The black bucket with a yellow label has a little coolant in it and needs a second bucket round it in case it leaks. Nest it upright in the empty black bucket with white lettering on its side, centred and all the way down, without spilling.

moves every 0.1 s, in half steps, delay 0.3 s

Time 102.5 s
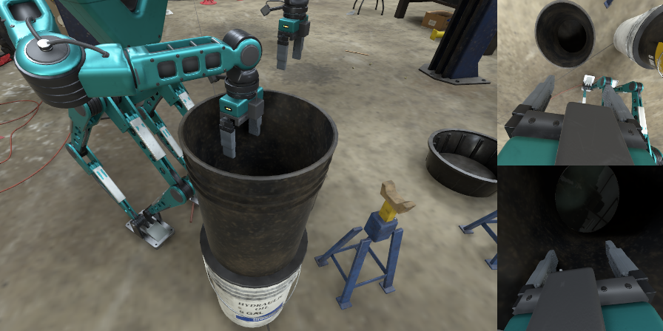C542 R495593377500600500445500416094e428536346 L530577462500600500445500416094e509530532

hold
R500494500 L497498495500502500500
R501484497 L492496488500506500500
R501462494 L483490475500512500500
R500442493 L473484460500518500500
R501420490 L463478448501526497500
R501406490 L455474436501532497500
R501398487 L452472429500534500500e530492434
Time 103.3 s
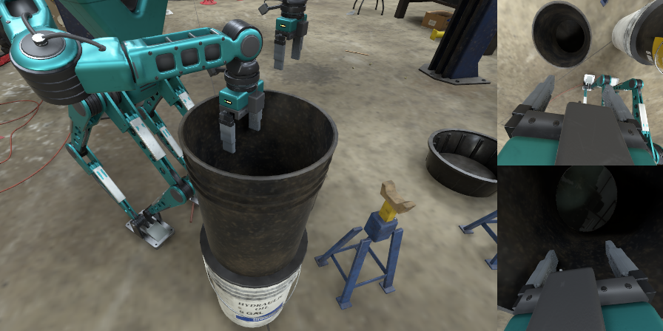C542 R495587377500600500445500416094e429534345 L527576458500600500440500420094e510531530

R500396486e510440486 L452472429500534500500e536466432
R488406475e492424474 L450470430502536499500e534460429
R467426455e465432463 L449472428500536500500e528462423
R449454435e442462457 L451472427500534500500e521462421
R436482427 L450472430499534498500e516458419
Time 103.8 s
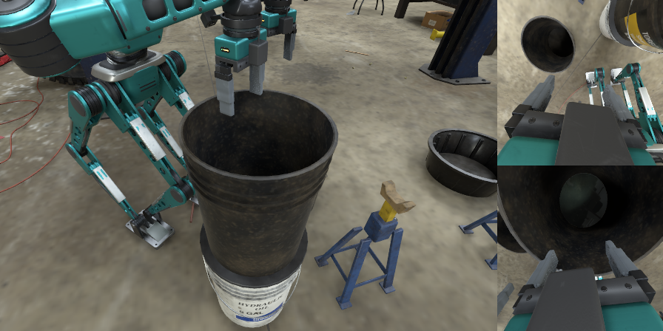C542 R495561373500600500445500416094e430522341 L515568440502600500418502442094e517530514

R431496423 L450472430499534498500e507468418
R429500423 L451476431500534500500e500478418
R430500422 L453480433500536500500e495480421
R429500420 L455484434499534498490e490482425
R429498420 L452488429499534498500e482484416
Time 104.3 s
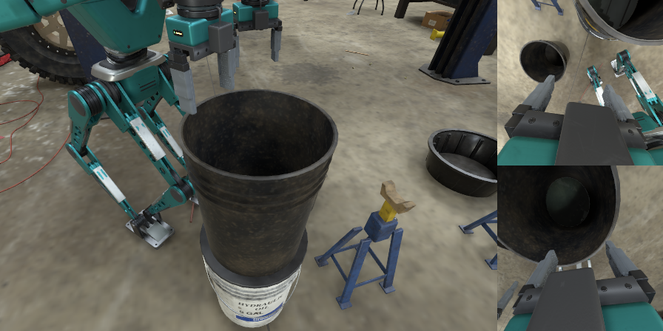C542 R479552354501600500445500416094e414512330 L501561420503600500404503472094e522519491

R430498422 L445494422500534500481
R430500422 L444498420500534500500
R429500423 L447502422499536498491
R435500428 L447504425499536498500
R444498439 L447506425499534498495
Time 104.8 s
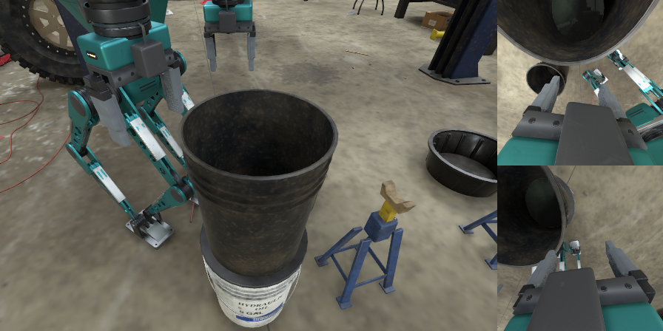C542 R460552332501600500445500416094e390511324 L487558400503600499400503505075e518515468

R459500453 L453506430499530498500
R473500470 L460506440499526498500
R487500485 L471504457499520498500
L482502473499514498500
L491500487
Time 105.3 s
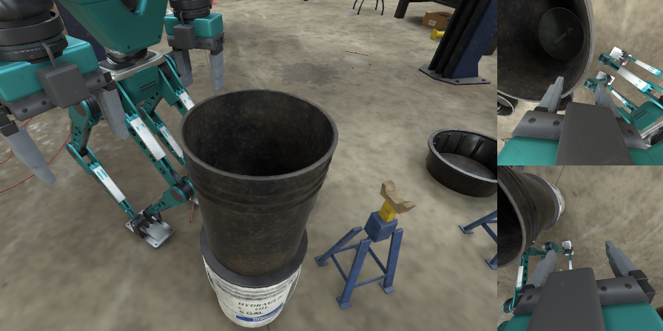C542 R445552316500600500445500416094e373509325 L473559380504600499407505536062e506513447

R500500500 L497500495498502501497
L499500498
hold
hold
hold
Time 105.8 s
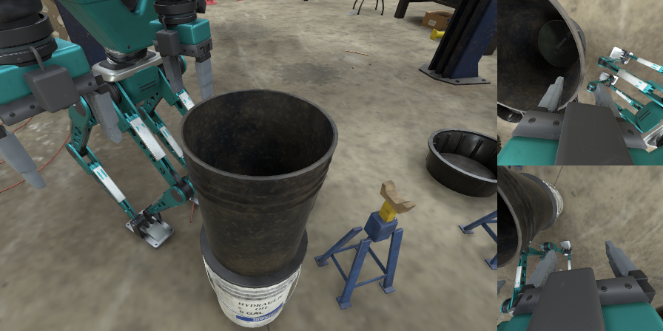C542 R444552315500600500445500416094e372509325 L470559374505600498411505545062e501513441

L501510502
L502524503500500500493
L503544505
L503560505500500500494
L504568502e499528506
L503572501500500500494
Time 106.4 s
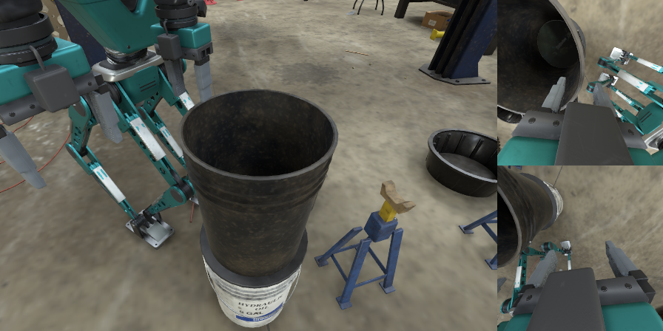C542 R444552315500600500445500416094e372509325 L470562375505600497411505545052e501514441

L503570501
L503564501
L502548499
L501530497
L502514499
